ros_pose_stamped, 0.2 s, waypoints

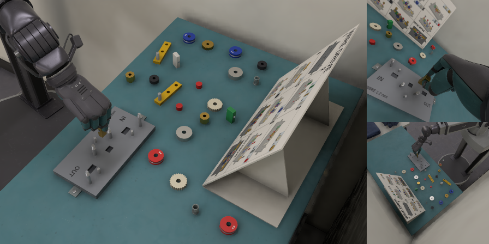R 660 -67 118, 0 0 -100, 99 13 0, 0, tips 15 41 121, 16 62 122, 7 32 70, -8 29 64, -17 31 56. Base. Camera 1209 -418 890, -41 48 -77, 76 66 1
pose: {position: {x: 0.6597, y: -0.0667, z: 0.1178}, orientation: {x: 0.659, y: 0.752, z: 0.002, w: 0.001}}
gripper: {position: 0.0000}
thumb: {thumb_x: 0.0155, thumb_y: 0.0407, thumb_z: 0.1212}
index: {index_x: 0.0157, index_y: 0.0623, index_z: 0.1222}
middle: {middle_x: 0.0067, middle_y: 0.0322, middle_z: 0.0701}
ring: {ring_x: -0.0080, ring_y: 0.0289, ring_z: 0.0638}
little: {little_x: -0.0170, little_y: 0.0312, little_z: 0.0560}
base: {forward: 0.0000, left: 0.0000, turn_left: 0.000}

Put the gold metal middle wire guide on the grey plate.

pose: {position: {x: 0.6602, y: -0.0680, z: 0.1176}, orientation: {x: 0.655, y: 0.755, z: 0.003, w: -0.004}}
gripper: {position: 0.0001}
thumb: {thumb_x: 0.0171, thumb_y: 0.0573, thumb_z: 0.1139}
index: {index_x: 0.0187, index_y: 0.0466, index_z: 0.1182}
middle: {middle_x: 0.0067, middle_y: 0.0321, middle_z: 0.0698}
ring: {ring_x: -0.0082, ring_y: 0.0293, ring_z: 0.0624}
little: {little_x: -0.0160, little_y: 0.0310, little_z: 0.0574}
base: {forward: -0.0009, left: 0.0073, turn_left: -0.002}
